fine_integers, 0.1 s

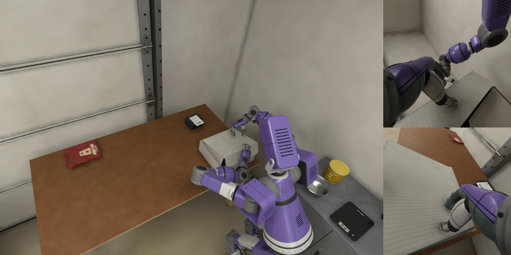R 548 -244 169, -25 -3 -97, 64 74 -18, 44, tips 15 17 124, 21 76 126, 4 76 125, -12 76 122. L 384 -140 203, 60 -64 -48, -26 42 -87, 64, tips 16 -7 125, 21 -86 126, 4 -86 125, -13 -87 121. Base. Camera -147 821 1390, 54 -46 -70, -59 -80 8
54789,-24359,16890,-10406,-27220,1677,4380,1503,1726,12427,2121,7606,12562,426,7604,12510,-1222,7643,12163,38351,-14000,20272,-7691,22640,-12850,6410,1609,-695,12485,2089,-8586,12569,380,-8626,12526,-1293,-8702,12137,0,0,0

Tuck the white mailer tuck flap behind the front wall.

54718,-24312,16788,-10445,-27294,1709,4432,1523,1795,12484,2129,7643,12564,424,7595,12512,-1225,7623,12160,39308,-14007,19765,-8133,22550,-12832,6474,1396,-595,12431,2086,-8581,12571,383,-8614,12529,-1291,-8663,12138,-8,1,0
